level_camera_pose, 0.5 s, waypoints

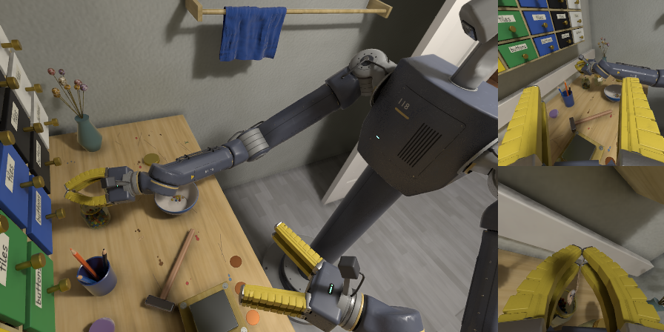R -378 605 404, -97 14 -18, -22 -46 86, 0. L 87 453 195, -87 7 48, 48 4 87, 110. Camera 824, 11 73 68, 99 -15 0
R406651351403514482478454586000 L522613299413507548548504587110

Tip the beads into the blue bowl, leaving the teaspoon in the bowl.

R404665355403514479476475594000
